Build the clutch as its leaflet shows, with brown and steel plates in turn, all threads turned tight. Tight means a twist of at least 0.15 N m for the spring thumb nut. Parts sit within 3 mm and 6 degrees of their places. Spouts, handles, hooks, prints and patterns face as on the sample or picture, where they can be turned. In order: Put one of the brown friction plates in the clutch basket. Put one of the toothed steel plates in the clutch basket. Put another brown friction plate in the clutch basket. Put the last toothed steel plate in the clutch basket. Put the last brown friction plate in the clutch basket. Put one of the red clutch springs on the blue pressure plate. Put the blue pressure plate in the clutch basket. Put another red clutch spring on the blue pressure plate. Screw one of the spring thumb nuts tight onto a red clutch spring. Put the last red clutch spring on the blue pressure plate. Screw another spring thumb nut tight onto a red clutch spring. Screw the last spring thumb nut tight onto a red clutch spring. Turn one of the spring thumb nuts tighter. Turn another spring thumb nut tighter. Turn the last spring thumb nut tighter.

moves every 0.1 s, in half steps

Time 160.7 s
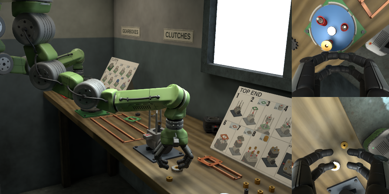C513 R528630517500600500400500497030t519477631i518523631m482523630r482477630e453569534 L405620715500600501477501403000t518501627i518490628m482495629r482505629e359562653

L516500509497508500500t500504502i500496501m500501499r500499499
L512502538499530499500t500504502i500495502m500499500r500500499
L516500550499542499500
L521498551500544500500t500494496i500506497m500511492r500489492
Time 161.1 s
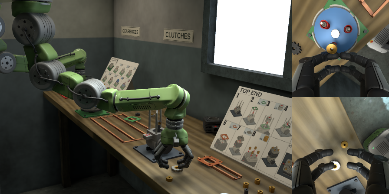C513 R528630517500600500400500497030t519477631i518523631m482523630r482477630e453569535 L407620720500600500463500407000t518505629i518489627m482493629r482507629e362560658

L530498548500544500500t500486490i500517489m500521482r500479482
L534498544500544500500t500483486i500523483m500527475r500473475
L540494539501544499500t500485488m500526476r500474476
L539494532501540499500m500526478r500474478
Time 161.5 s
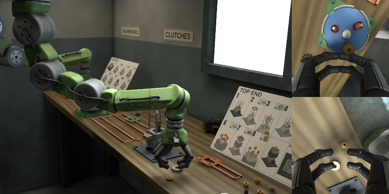C513 R528630517500600500400500497030t519477631i518523631m482523630r482477630e453569535 L413621730500600499437499423000t518501627i518491627m482495627r482505628e369553667

L517496519501520499500i500521484
L484498503503494500500m500527478r500473478e493514501
L452500476503466500500
L439498453501448499500t501485489m500528478r500472477
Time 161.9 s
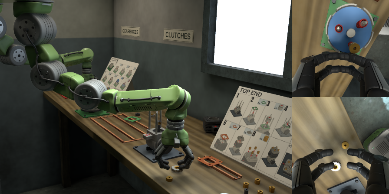C513 R529631517500600500400500497030t519477631i518523631m482523630r482477630e453569534 L413620731500600500437500422000t518501627i518491627m482495628r482505629e368555667

L454498461500460500500t501487490i500519486m500526479r500474479
L481498482t500491493i500514490m500521484r500479484
Lt500495496i500509494m500516489r500484488
Lt500499498i500503497m500510493r500490493
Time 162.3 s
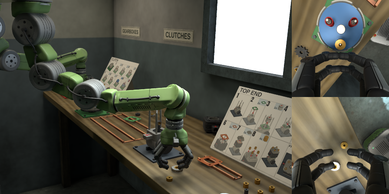C513 R528630517500600500400500497030t519477631i518523631m482523630r482477630e453569534 L407620725500600501452501412000t519501627i518491627m482495629r482505629e363559662

Lt500503501i500496501m500503497r500496497
Lt500506502i500492502m500499499r500500499
L490498477499484499500m500499500
L482500438499456499500t500499499i500501499m500505496r500495496
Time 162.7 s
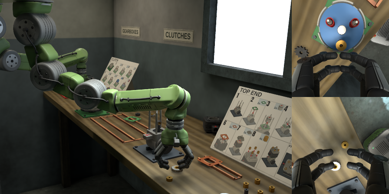C513 R529630517500600500400500497030t519477631i518523631m482523630r482477630e453569534 L407620724500600500455500410006t519506629i518485628m482493629r482507629e363559661

L486500427500448500500t500489493i500516491m500516487r500484487
L502498448500464500500t500502502i500498502m500495502r500505502
L512498489500494500500t500503504i500499505m500497503r500504503
L511502528499520501500i500499504m500496503r500504503
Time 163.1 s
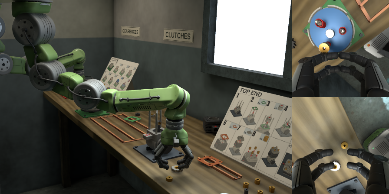C513 R528630517500600500400500497030t519477631i518523631m482523630r482477630e453569535 L406620714500600501478501402001t519505629i518488628m482492629r482508630e360562653

L513502547499536499500m500499501r500501501
L518502553499544499500t500499500i500501502m500501500r500499500
L526500550500546500500i500496502m500502500r500498500
L531498547501544501500m500502500r500497500
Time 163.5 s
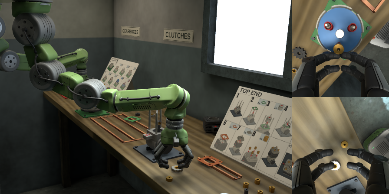C513 R528630517500600500400500497030t519477631i518523631m482523630r482477630e453569535 L409620724500600499452500412000t519506631i518491629m482492630r482509631e364558662

L536498540501542499500t500495496i500507497m500506495r500493495
L543496536501542499500t500486489i500520487m500517486r500483486
L530496527501530499500t500480483i500528477m500525477r500475477
L504496513501508499500i500525479m500525479r500476479
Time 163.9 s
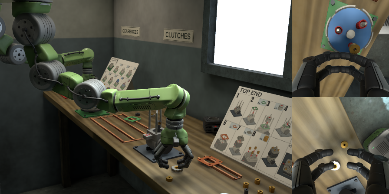C513 R528630517500600500400500497030t519477631i518523631m482523630r482477630e453569534 L416620732500600499430500428000t518503628i518493628m482495627r482505628e371551670

L468500488503480500500t500483486m500524480
L444498462501454499500r500475480
L441498432500436500500i500526479m500525480
L454500412500428500500t500486490i500522484m500521485r500479485e456548424
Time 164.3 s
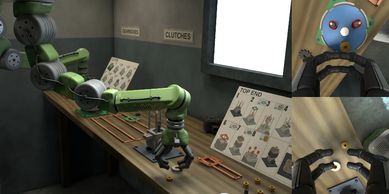C513 R529630517500600500400500497030t519477631i518523631m482523630r482477630e453569534 L408620725501600500452501412000t519503628i518493628m482495628r482505628e363558661

L479500420499440501500t500490492i500517488m500516489r500484488
L501502448499464501500t500494495i500511493m500511493r500489493
L515500489499494501500t500498498i500505497m500505497r500495497
L513502526497520500500t500503500i500498500m500498500r500502500
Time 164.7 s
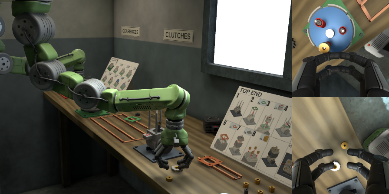C513 R528630517500600500400500497030t519477631i518523631m482523630r482477630e453568535 L406620714500600501478501402000t519504629i518494628m482495628r482505628e360562653

L513500547499536499500t500503501i500497501m500497501r500503501
L518500553500544500500t500501500i500496501r500502500
L526498550500544500500i500497501
L533496546500544500500t500496497i500502498m500505497r500495497
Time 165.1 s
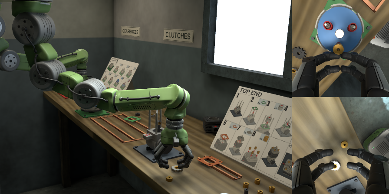C513 R528630517500600500400500497030t519477631i518523631m482523630r482477630e453568535 L409621724500600500453500412000t519507630i518492628m482492629r482508629e364558661

L536496540501544499500t500488491i500514490m500517488r500483488
L543496536501544499500t500480484i500524480m500525479r500475479
L530496527501530499500t500481485i500523481m500525479r500475479
L503494516501508499500t500482487
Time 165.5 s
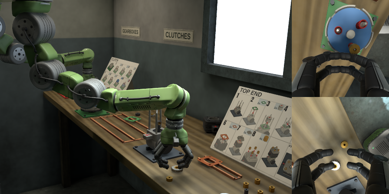C513 R528630517500600500400500497030t519477631i518523631m482523630r482477630e453568534 L416621732500600499430500428000t518504627i518493627m482495627r482505627e371551670

L467500490501480499500t500483488i500525481m500525480r500475480
L444498462501454499500m500525481
L440500430500436500500m500525480
L455498411500428500500t500487490i500521484m500521484r500479484
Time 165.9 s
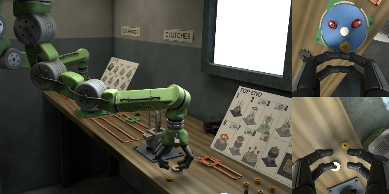C513 R529630517500600500400500497030t519477631i518523631m482523630r482477630e453568534 L408620725501600500452501412000t518503628i518493628m482495628r482505628e363559661

L480500418499438501500t500491493i500516489m500516489r500484489e472534436
L504500448499464501500t500495496i500510493m500510493r500489493e492516467
L515500489499494501500t500499498i500504497m500504497r500495497
L511500528499520501500t500503501i500498501m500498501r500502501
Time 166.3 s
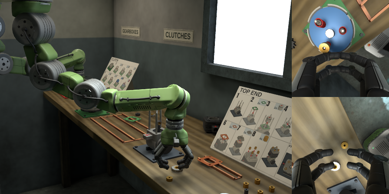C513 R528630517500600500400500497030t519477631i518523631m482523630r482477630e453568535 L406620714500600501479501402000t518504628i518493628m482495628r482505628e360563653

L513500547499536499500t500503501i500496501m500497501r500503501
L520500552499544499500
L526498550500544500500r500501500
L531496547500544500500t500496498i500501499m500505497r500495497
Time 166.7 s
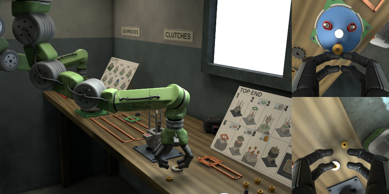C513 R528630517500600500400500497030t519477631i518523631m482523630r482477630e453568535 L409621724500600500453500412000t518508630i518493627m482492629r482508629e364559661

L537496542501544499500t500489491i500512491m500517488r500483488
L545496538501542499500t500479483i500523480m500525479r500475478
L531496529501530499500t500480484i500522482m500525479r500475479
L503494516501508499500t501481486i500522483m500524480
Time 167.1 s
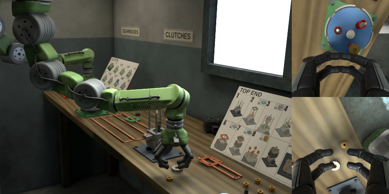C513 R528630517500600500400500497030t519477631i518523631m482523630r482477630e453568535 L416621732500600499430500428000t518504627i518494626m482495627r482506627e371551670

L469498490501480499500t501483489r500475480
L444498459501454499500i500524481m500525480
L446500452500452500500
L468498470500472500500t500487490i500520485m500521484r500479484
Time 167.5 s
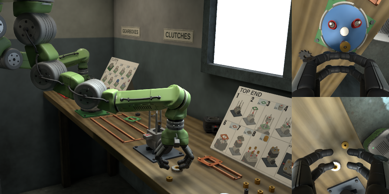C513 R529630517500600500400500497030t519477631i518523631m482523630r482477630e453569534 L408621727501600500449501414000t519503628i518493628m482495628r482505628e364558662

Lt500491493i500515489m500516489r500484488
Lt500495496i500509494m500510493r500489493
Lt500499499i500503498m500504497r500495497
Lt500503501i500497501m500498500r500502500
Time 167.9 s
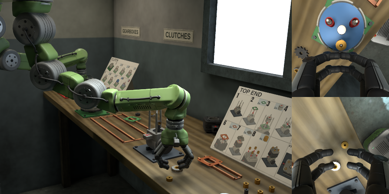C513 R529630517500600500400500497030t519477631i518523631m482523630r482477630e453568534 L407621726500600500452500412000t519504628i518493628m482495628r482505628e363559662

Lt500504501i500496502m500497501r500503501
hold
Lt500497498i500504498m500504498r500496497
Lt500497499i500504498m500503498r500497498
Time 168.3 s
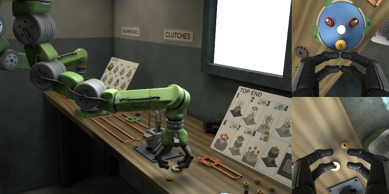C513 R528630517500600500400500497030t519477631i518523631m482523630r482477630e453568534 L407620726500600500452500412001t519507629i518490629m482492628r482508629e363559662

Lt500505500i500497500m500496500r500504500
Lt500515502i500487502m500486502r500514502
Lt500517503i500485503m500484503r500516503
Lt500511502r500512502
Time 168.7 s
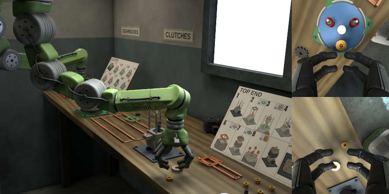C513 R529630517500600500400500497030t519477631i518523631m482523630r482477630e453568534 L407621726500600500452500412020t519518630i518483630m482483630r482517630e363559662

Lm500494501
Li500498500r500502500
hold
L502500496500488500500i500501500m500501500
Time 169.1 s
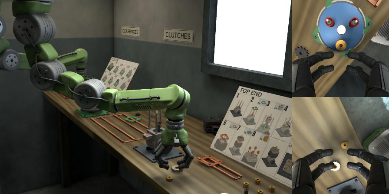C513 R528630517500600500400500497030t519477631i518523631m482523630r482477630e453568534 L407620726500600500452500412030t519523631i518477631m482477631r482523631e363559662

L508500488500466500500t500499499r500499500
L514498482500446500500
L517498477500434500500
L515498478500438500500e508500491
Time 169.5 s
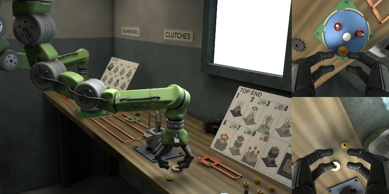C513 R529630517500600500400500497030t519477631i518523631m482523630r482477630e453568534 L410620723500600500484500401028t519522630i518478631m482478631r482522630e364557660

L511498482499452499500
L505498490499470499500
hold
L499500499
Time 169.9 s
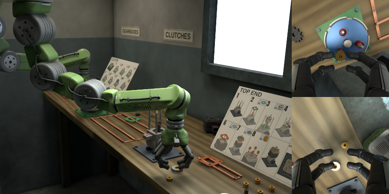C513 R529630517500600500400500497030t519477631i518523631m482523630r482477630e453569535 L412620720500600500508500400028t519522630i518478631m482478631r482522630e365558659

hold
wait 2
Lt500496500i500505500m500505500r500495500
hold
Lt500496500i500505500m500505500r500495500
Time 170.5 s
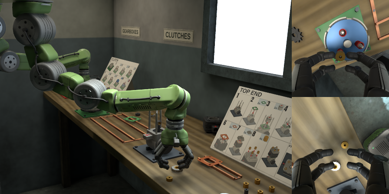C513 R529630517500600500400500497030t519477631i518523631m482523630r482477630e453569534 L412620720500600500507500400022t519519630i518481631m482481631r482519631e365558659

Lt500497500i500505500m500505500r500495500
Lt500497500i500501500m500505500r500495500
Lt500502500i500500499m500505500r500495500
Lm500505500r500495500
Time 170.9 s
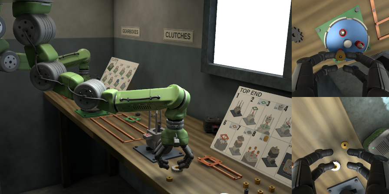C513 R529630517500600500400500497030t519477631i518523631m482523630r482477630e453569534 L412620720500600500507500400019t519518631i518482631m482487631r482513631e365557659

Lm500505500r500495500
Lm500505500r500495500
Lm500505500r500495500
Lt500498500m500502500r500498500
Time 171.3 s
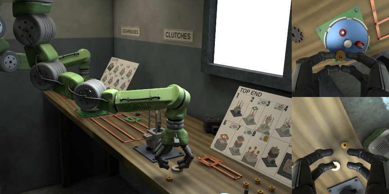C513 R529630517500600500400500497030t519477631i518523631m482523630r482477630e453569534 L412620720500600500507500400022t519520630i518482631m482492631r482508631e365558659

Lt500490496i500512494m500511493r500490493
Lt500482490i500523485m500521483r500480483
Lt500479486i500530477m500527475r500473475
L496496501500510500500t499481487i500529479m500526477r500474477
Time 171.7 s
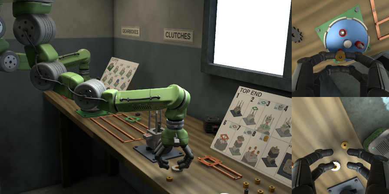C513 R529630517500600500400500497030t519477631i518523631m482523630r482477630e453569534 L412621720500600500507500400014t520515629i518484629m482495629r482505628e365558659

L496496504500526500500t499480488i500530479m500526478r500473478
L495496507501538499500
L495496507501544499500i500529480
L495496507500544500500m500527477
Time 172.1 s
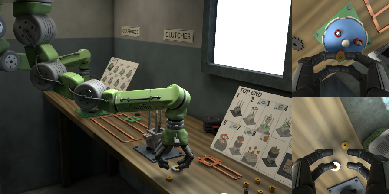C513 R529630517500600500400500497030t519477631i518523631m482523630r482477630e453569534 L413621721500600500484500401013t519514630i518485629m482495629r482505629e365558659

L497498508500544500500
L497498508500546500500
L497498508501546499500
L498498507501536499500
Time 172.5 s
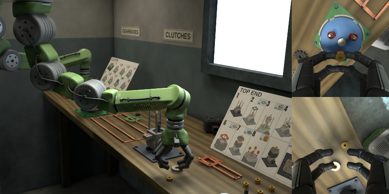C513 R529630517500600500400500497030t519477631i518523631m482523630r482477630e453569534 L413620722500600500454500411013t520514630i518485630m482495629r482505629e366558661

hold
L496498504500506500500t499480485i500530478
hold
hold
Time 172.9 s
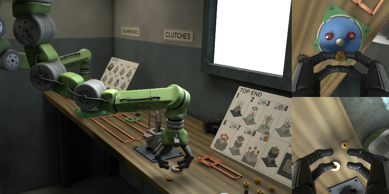C513 R529630517500600500400500497030t519477631i518523631m482523630r482477630e453569535 L413621722500600500447500415013t520514630i518485630m482495629r482505629e366558661

L496498504500516500500
L497496505500530500500
L498496507500538500500
L500496506500540497500
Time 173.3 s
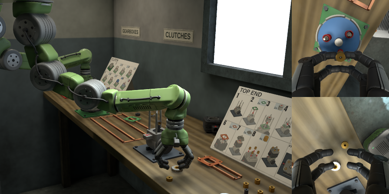C513 R529630517500600500400500497030t519477631i518523631m482523630r482477630e453569535 L413621723500600500434500425013t520515630i518485630m482495629r482505629e367558661

L500496506500540497500
L500496506500538500500
L500496506500526500500
hold
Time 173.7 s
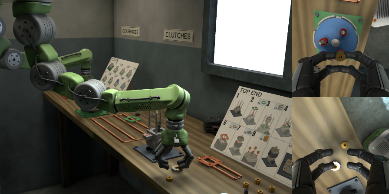C513 R529630517500600500400500497030t519477631i518523631m482523630r482477630e453569535 L414621724500600500418500443014t520515630i518485630m482495629r482505629e367558662

Lt498480486i501529479
hold
Lt499484490i501524485m500522483r500479484
Lt501493496i500509496m500509495r500492495
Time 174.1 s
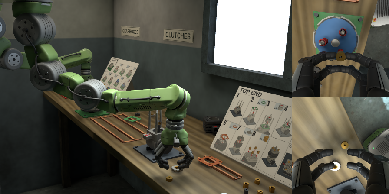C513 R529630517500600500400500497030t519477631i518523631m482523630r482477630e453569535 L414621724500600500418500443014t517515630i518485630m482495629r482505629e367558662

Lt502500500i500501500m500501500r500499500
Lt502501499i500499500m500499500r500501500
Lt501501500i500499500m500498500r500501500
Lt501502500i500498499m500498499r500502499
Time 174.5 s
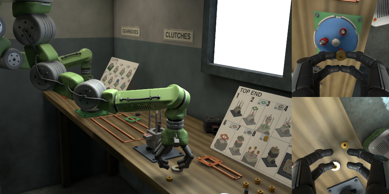C513 R528630517500600500400500497030t519477631i518523631m482523630r482477630e453569535 L414620724500600500417500444019t520518631i518483631m482493630r482507630e367558662

Lt500505501i500495500m500494500r500507500
Lt499509501i500494499m500487500r500514500
L496500498i500496500m500487501r500513501
Lt499502499
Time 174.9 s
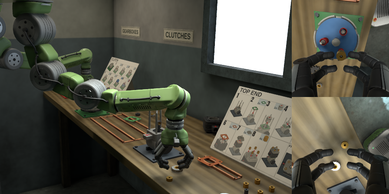C513 R529630517500600500400500497030t519477631i518523631m482523630r482477630e453569534 L414620724500600500417500444032t519526632i518478630m482483630r482518630e367558662

Lt499497499
Lt499496499
hold
Lt500498500
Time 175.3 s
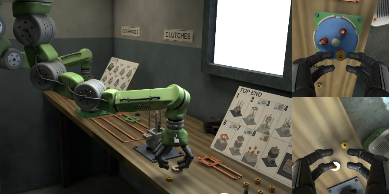C513 R529630517500600500400500497030t519477631i518523631m482523630r482477630e453569534 L414620724500600500417500444028t518522631i518478630m482478631r482521630e367558662

hold
hold
R492496500500502500500 L497478500
R487494498 L500458497501498499500
R489494497 L511446485502488490500
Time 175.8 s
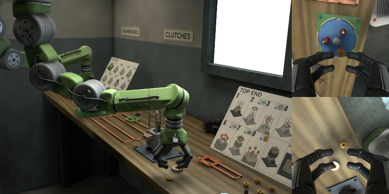C513 R527630517500600500400500498030t519477631i518523631m482523630r482477630e452569535 L415615724501600501418501443028t519522631i518478630m482478631r482521630e367557662

R493496498500502500500 L522452467500476479500
L537466448499462466500e473528455
L552482435497450457500e465546440
L556490428491446451500e461550435
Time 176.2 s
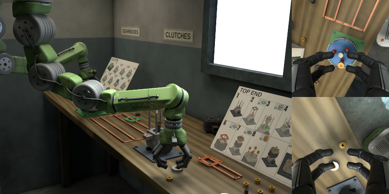C513 R527630517500600500400500499030t519477631i518523631m482523630r482477630e452569535 L424609713525597504441519421028t519522631i518478630m482478631r482521630e362562653

L559490428487446450500e458548433
L558492430483448448500e457546434
L558494430480452448500e457546434
Re501500501 L556494431476454449500e460544437
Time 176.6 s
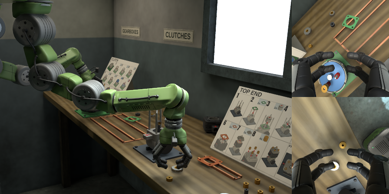C513 R527630517500600500400500499030t519477631i518523631m482523630r482477630e452570535 L436607700553585508476523406028t519522631i518478630m482478631r482521630e353571639

L555494432473458449500
L549494440474464453500
L541496447475472460500
L532496461480480469500
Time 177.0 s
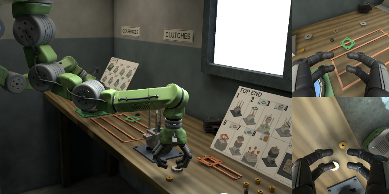C513 R527629517500600500400500499030t519477631i518523631m482523630r482477630e452569535 L447605687574566511508508401028t519522631i518478630m482478631r482521630e346578628

L521498473486488478500
L509500486494494487500
L502500496497498494500
L497498500
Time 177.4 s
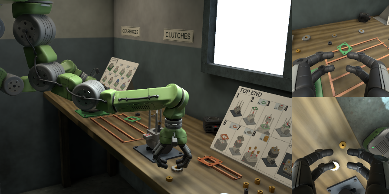C513 R527630517500600500400500499030t519477631i518523631m482523630r482477630e452569535 L451605684580559512515500401028t519522631i518478630m482478631r482521630e344580625

hold
R496502498
R492518497
R486536496500498497500
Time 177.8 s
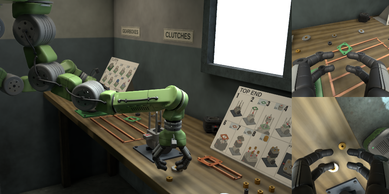C513 R526632516500600500400500499030t519477631i518523631m482523630r482477630e452570535 L451605684580559512514500401028t519522631i518478630m482478631r482521630e344580625

R486542496
R490538498
R494530500
R497522500
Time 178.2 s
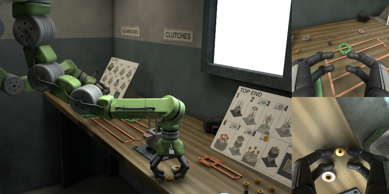C513 R525640516501600500400501498030t519477631i518523631m482523630r482477630e450574535 L451605684580559512514500401028t519522631i518478630m482478631r482521630e344580625

R497512500
hold
hold
Rt500506500i500496500m500496500r500504500
hold
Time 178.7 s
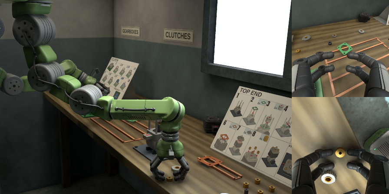C513 R525641516501600500400501498028t519478630i518522630m482522630r482478630e450574535 L451605684580559512514500401028t519522631i518478630m482478631r482521630e344580625

Rr500504500
Ri500496501m500496501r500504501
Rt500502501i500496501m500496501r500504501
Rt500502500i500501500m500496500r500505500
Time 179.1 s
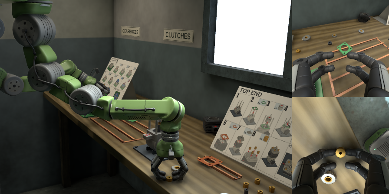C513 R525641516501600500400501498020t519483631i518518630m482518630r482483631e450574535 L451605684580559512514500401028t519522631i518478630m482478631r482521630e344580625

Rt500497500i500501500m500495500r500505500
Rm500495500r500505500
Rm500495500r500505500
Rm500495500r500505500
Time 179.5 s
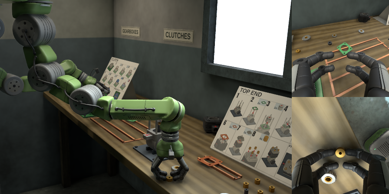C513 R525641516501600500400501498023t519481630i518519630m482512630r482488630e450574535 L451605684580559512514500401028t519522631i518478630m482478631r482521630e344580625

Rm500495500r500505500
Rm500496500r500505500
Rm500496500r500505500
Rt500502500m500499500r500501500
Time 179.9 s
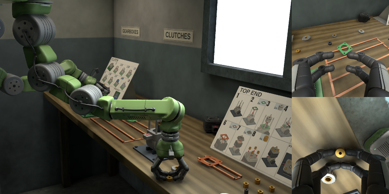C513 R525641516501600500400501498023t519480630i518519630m482508630r482494630e450574535 L451605684580559512514500401028t519522631i518478630m482478631r482521630e344580625

Rt500506498i500494498m500495497r500505497
Rt500510496i500488494m500489493r500510493
Rt500511495i500485493m500486491r500513491
Rt500508497i500488495m500489494r500511494
